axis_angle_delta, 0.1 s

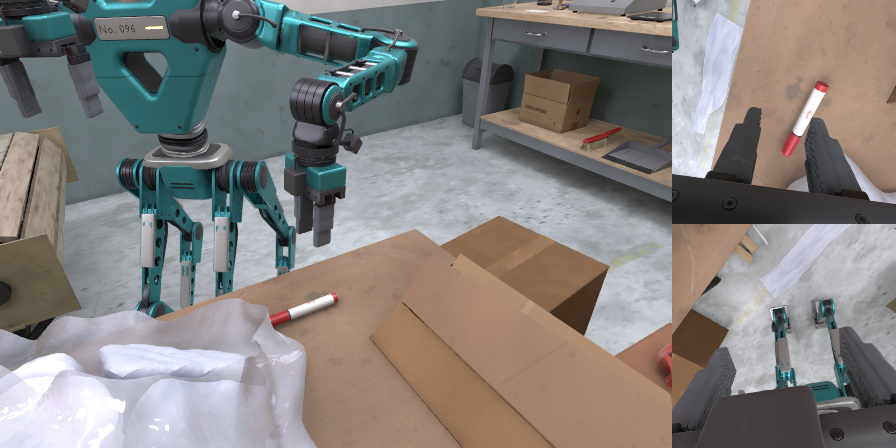R 407 50 331, 0 0 -100, 0 -100 0, 94. L 386 408 121, 7 -9 -99, 69 72 -1, 40. Camera 965 553 498, -84 -15 -52, -15 99 -4

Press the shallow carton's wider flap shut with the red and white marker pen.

right position: 0.0 0.0 0.0
left position: 1.8 0.4 -2.9; rotation: -0.07 -0.15 -0.99 6.6
